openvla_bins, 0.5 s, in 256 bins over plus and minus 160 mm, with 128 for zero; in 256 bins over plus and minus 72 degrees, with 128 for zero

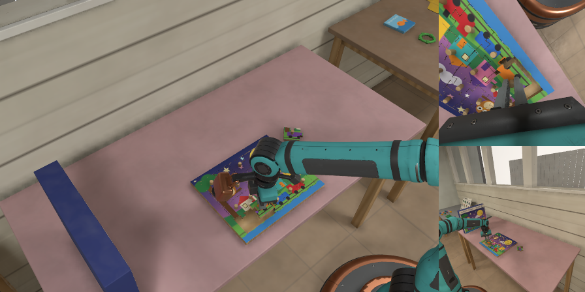R 129 175 1229, -1 65 76, 18 74 -64, 11. Camera 1099, 0 -66 -76

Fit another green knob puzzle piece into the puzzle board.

128 134 133 128 128 128 0
